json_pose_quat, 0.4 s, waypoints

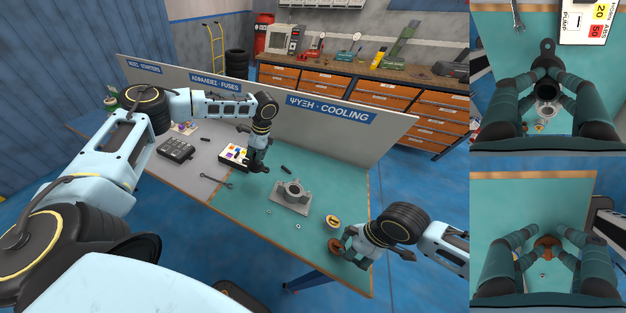R 413 -210 932, 0 -1 -100, -100 1 0, 24, tips 19 -20 131, 19 20 131, -19 12 129, -19 -11 129. L 537 172 1044, 0 1 -100, 100 -1 0, 1, tips 20 7 130, 19 -10 130, -19 -14 130, -19 13 130. Base. Head 29 46. Camera 125 39 1491, 61 34 -72, 49 -87 0
{"right": {"position": [0.413, -0.210, 0.932], "rotation": [0.003, 0.705, -0.709, 0.001], "gripper": 0.024, "thumb": [0.019, -0.020, 0.131], "index": [0.019, 0.020, 0.131], "middle": [-0.019, 0.012, 0.129], "ring": [-0.019, -0.011, 0.129]}, "left": {"position": [0.537, 0.172, 1.044], "rotation": [0.002, -0.709, -0.705, -0.003], "gripper": 0.001, "thumb": [0.020, 0.007, 0.130], "index": [0.019, -0.010, 0.130], "middle": [-0.019, -0.014, 0.130], "ring": [-0.019, 0.013, 0.130]}, "base": [0.000, 0.000, 0.000], "head": [0.509, 0.801]}

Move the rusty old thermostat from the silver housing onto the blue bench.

{"right": {"position": [0.414, -0.210, 0.949], "rotation": [0.004, 0.705, -0.709, 0.002], "gripper": 0.027, "thumb": [0.019, -0.021, 0.131], "index": [0.019, 0.022, 0.131], "middle": [-0.019, 0.014, 0.129], "ring": [-0.019, -0.013, 0.129]}, "left": {"gripper": 0.000, "thumb": [0.019, -0.006, 0.122], "index": [0.019, 0.011, 0.118], "middle": [-0.019, 0.008, 0.119], "ring": [-0.019, -0.007, 0.119]}}
